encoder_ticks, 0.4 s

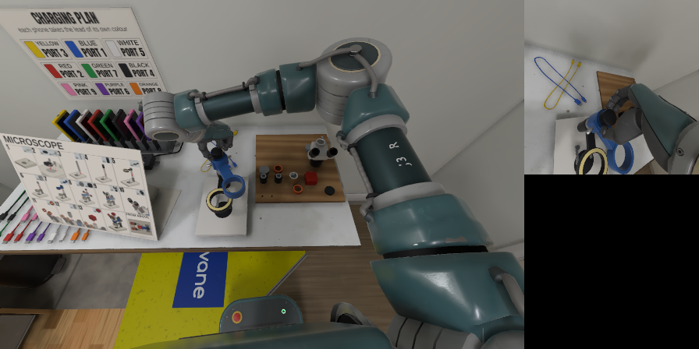R joints 98 4 -103 92 69 -100 127, 523 79 204, 0 0 -100, 76 -65 0, 38, tips 15 19 124, 24 73 125, 5 73 125, -10 42 59, -22 40 53. Torso joints 682. Base. Head -6 55. Camera 120 -13 635, 58 -6 -81, -10 -99 0
3163,2095,873,3100,2828,906,3499,38,15,19,124,24,73,125,5,73,125,-10,42,59,-22,40,53,682,0,0,2048,1981,2669

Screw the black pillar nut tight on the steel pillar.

3183,2261,843,3261,2702,1255,3034,38,15,20,124,24,73,125,7,74,125,-10,40,64,-22,40,59,686,0,0,2048,1981,2669
